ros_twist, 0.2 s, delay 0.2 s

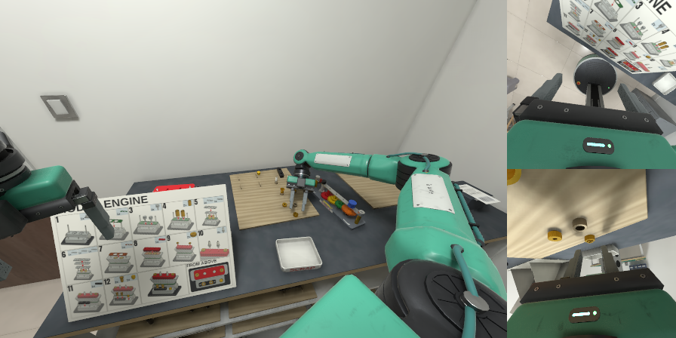R 453 -462 49, -50 55 -67, -74 -68 -1, 37. L 411 122 317, 0 0 -100, 0 -100 0, 110. Base. Head -32 33. Camera 130 -49 557, 71 -44 -55, -53 -85 0

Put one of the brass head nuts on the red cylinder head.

right_twist: {linear: {x: -0.002, y: 0.001, z: -0.040}, angular: {x: 0.01, y: 0.01, z: 0.00}}
right_gripper: {position: 0.037}
left_twist: {linear: {x: 0.000, y: 0.000, z: 0.000}, angular: {x: 0.00, y: 0.00, z: 0.00}}
left_gripper: {position: 0.110}
cmd_vel: {linear: {x: 0.000, y: 0.000}, angular: {z: 0.00}}
head: {pan: 0.00, tilt: 0.00}
